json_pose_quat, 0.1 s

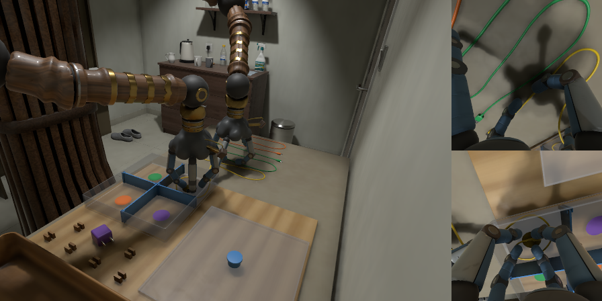R 585 -19 29, 0 1 -100, -85 -53 -1, 34, tips 0 -27 178, 26 -1 178, 0 27 178, -27 0 178. L 612 202 8, 0 0 -100, 100 1 0, 34, tips 0 27 162, 146 0 157, 0 -27 163, -146 0 158. Base. Camera 950 -591 483, -37 81 -45, 89 44 7
{"right": {"position": [0.585, -0.019, 0.029], "rotation": [0.005, -0.875, 0.483, 0.003], "gripper": 0.034, "thumb": [0.000, -0.027, 0.178], "index": [0.026, -0.001, 0.178], "middle": [0.000, 0.027, 0.178], "ring": [-0.027, 0.000, 0.178]}, "left": {"position": [0.612, 0.202, 0.008], "rotation": [0.002, 0.702, 0.712, -0.002], "gripper": 0.034, "thumb": [0.000, 0.027, 0.162], "index": [0.146, 0.000, 0.157], "middle": [0.000, -0.027, 0.163], "ring": [-0.146, 0.000, 0.158]}, "base": [0.000, 0.000, 0.000]}

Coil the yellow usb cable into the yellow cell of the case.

{"right": {"position": [0.583, -0.024, 0.026], "rotation": [0.001, -0.741, 0.671, 0.004], "gripper": 0.038, "thumb": [0.000, -0.028, 0.179], "index": [0.028, 0.000, 0.179], "middle": [0.000, 0.028, 0.179], "ring": [-0.028, 0.000, 0.179]}, "left": {"position": [0.612, 0.202, 0.009], "thumb": [0.000, 0.026, 0.163], "index": [0.147, 0.000, 0.157], "middle": [0.000, -0.026, 0.162], "ring": [-0.146, 0.000, 0.157]}}
